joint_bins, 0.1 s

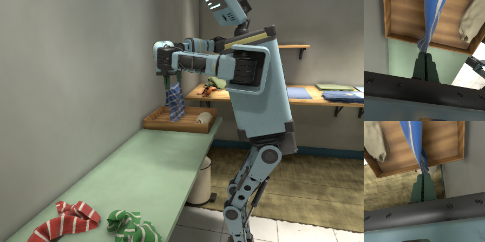R joints 122 57 -104 102 100 -89 -46, 467 -323 250, -1 0 -100, 100 -1 -1, 2. L joints 111 -4 -89 69 96 -93 -16, 468 -90 252, -2 0 -100, -100 1 2, 2. Torso joints 485. Base. Camera -32 1307 548, 27 -91 -32, -96 -28 -3

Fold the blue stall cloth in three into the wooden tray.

132 122 124 117 131 129 122 3 129 124 128 114 128 126 118 0 128 128 128 128
